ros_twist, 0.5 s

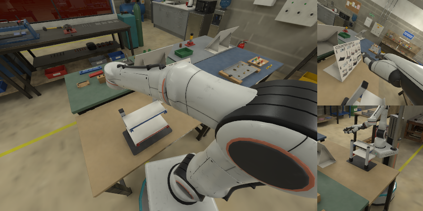R 505 67 307, 21 -15 -97, 37 -90 22, 51, tips 97 123 121, 34 196 146, 5 195 165, -24 164 167, -52 117 150. Base. Head -11 49. Camera 17 142 756, 64 -13 -76, -20 -98 0

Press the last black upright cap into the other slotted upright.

twist: {linear: {x: 0.001, y: 0.000, z: 0.000}, angular: {x: 0.00, y: 0.00, z: 0.00}}
gripper: {position: 0.000}
thumb: {thumb_x: -0.028, thumb_y: -0.084, thumb_z: 0.044}
index: {index_x: -0.024, index_y: -0.195, index_z: 0.076}
middle: {middle_x: -0.001, middle_y: -0.272, middle_z: 0.016}
ring: {ring_x: 0.010, ring_y: -0.199, ring_z: 0.033}
little: {little_x: 0.017, little_y: -0.091, little_z: 0.032}
cmd_vel: {linear: {x: 0.000, y: 0.000}, angular: {z: 0.000}}
head: {pan: 0.00, tilt: 0.00}
